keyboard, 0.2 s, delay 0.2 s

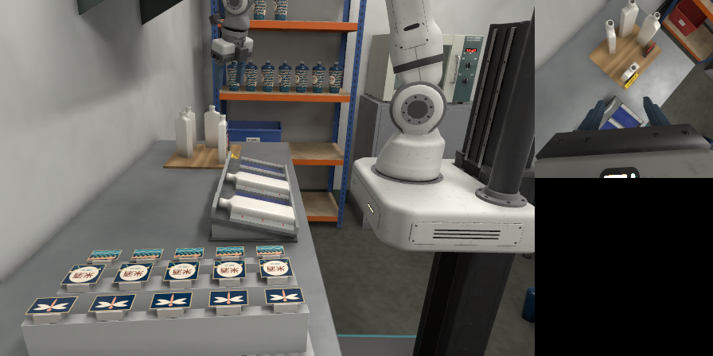R -108 100 1047, -15 93 33, 67 -15 73, 69. Base. Camera 383, 1 35 94, 100 -2 0

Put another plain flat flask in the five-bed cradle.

> a17 f18 w36 i3 e7 j3
